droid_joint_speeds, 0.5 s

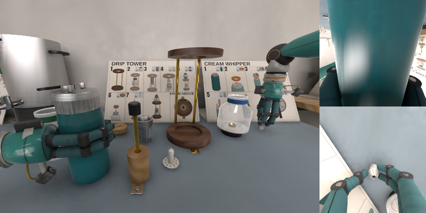R joints 82 77 -74 66 98 -75 -141, 553 -488 36, 0 1 -100, -85 53 1, 19, tips 0 -18 145, 12 18 147, -12 19 146. L joints 89 68 -113 112 73 45 -96, 458 60 100, 36 -93 -1, 93 36 1, 33, tips 0 27 144, 12 -23 145, -12 -23 145. Torso joints 428. Base. Head -10 17. Camera 194 -16 227, 94 -17 -30, -17 -98 0

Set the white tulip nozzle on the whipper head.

[0.00, 0.00, 0.00, 0.00, 0.00, 0.00, 0.00, 1.00, 0.000, 0.023, -0.013, 0.000, -0.014, -0.008, 0.000, -0.015, -0.007, 0.00, 0.00, 0.00, 0.00, 0.00, 0.00, 0.00, 0.86, 0.000, 0.000, 0.000, 0.000, 0.000, 0.000, 0.000, 0.000, 0.000, 0.000, 0.000, 0.000, 0.000, 0.00, 0.00]
